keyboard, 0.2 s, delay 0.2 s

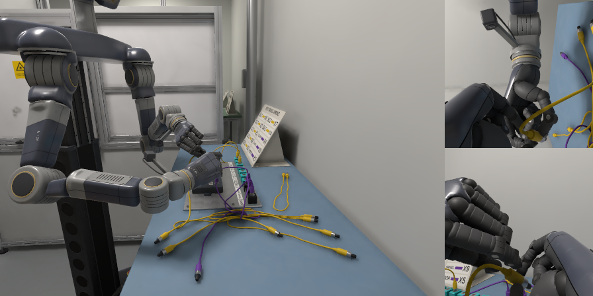R -35 255 720, 24 40 88, 77 -63 8, 3, tips 18 34 106, 19 58 108, 7 45 63, -11 43 56, -22 42 51. L -60 222 720, 77 59 -25, 17 20 97, 12, tips 15 -27 124, 15 -66 125, 6 -43 74, -10 -40 66, -21 -39 59. Base. Camera 405, 0 26 96, 100 1 0

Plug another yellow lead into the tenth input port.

R> x3 L> d1 f2 s2
